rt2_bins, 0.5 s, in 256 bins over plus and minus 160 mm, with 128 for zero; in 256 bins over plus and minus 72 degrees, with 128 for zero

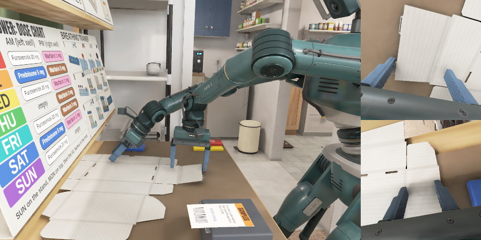R 747 -126 27, 66 0 -75, 0 -100 0, 50. L 497 -24 31, 6 0 -100, 99 -12 6, 92. Base. Camera 596 795 387, -8 -97 -24, -100 7 3

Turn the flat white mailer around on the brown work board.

0 128 128 128 128 128 128 140 131 126 151 127 120 128 147 128 128 128
